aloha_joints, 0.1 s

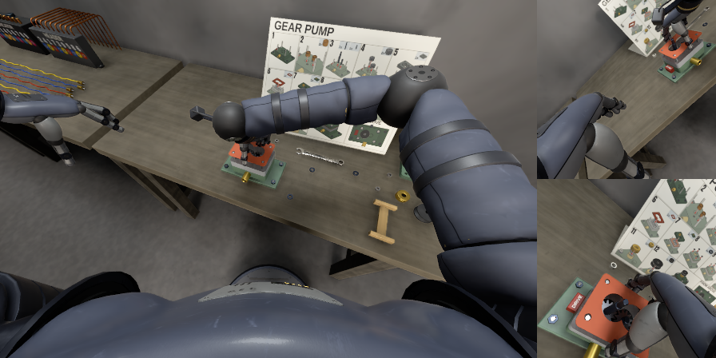R joints 91 3 -101 97 57 -94 117, 503 61 959, -1 2 -100, 93 -37 -2, 90, tips 15 -5 125, 24 100 125, 6 100 125, -10 41 62, -21 40 56. L joints 79 102 -66 121 105 -63 -10, 400 399 1093, 0 0 -100, -87 50 0, 96, tips 15 12 123, 21 -106 124, 4 -106 125, -13 -107 122, -28 -104 102. Torso joints 714. Base. Head 1 58. Camera 119 2 1410, 52 1 -85, 2 -100 0
[1.381, 1.773, -1.158, 2.108, 1.833, -1.106, -0.181, 1.00, 0.015, 0.012, 0.123, 0.021, -0.106, 0.124, 0.004, -0.106, 0.125, -0.013, -0.107, 0.122, -0.028, -0.104, 0.102, 1.584, 0.059, -1.760, 1.688, 0.995, -1.647, 2.043, 0.94, 0.015, -0.005, 0.125, 0.024, 0.100, 0.125, 0.006, 0.100, 0.125, -0.010, 0.041, 0.062, -0.021, 0.040, 0.056, 0.714, 0.000, 0.000, 0.000, 0.023, 1.019]

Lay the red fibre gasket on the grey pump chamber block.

[1.381, 1.774, -1.158, 2.108, 1.833, -1.106, -0.181, 1.00, 0.015, 0.012, 0.123, 0.021, -0.106, 0.124, 0.004, -0.106, 0.125, -0.013, -0.107, 0.122, -0.028, -0.104, 0.102, 1.583, 0.056, -1.760, 1.688, 0.994, -1.649, 2.045, 0.78, 0.015, -0.002, 0.125, 0.023, 0.097, 0.126, 0.006, 0.101, 0.126, -0.010, 0.041, 0.062, -0.021, 0.040, 0.056, 0.714, 0.000, 0.000, 0.000, 0.023, 1.019]
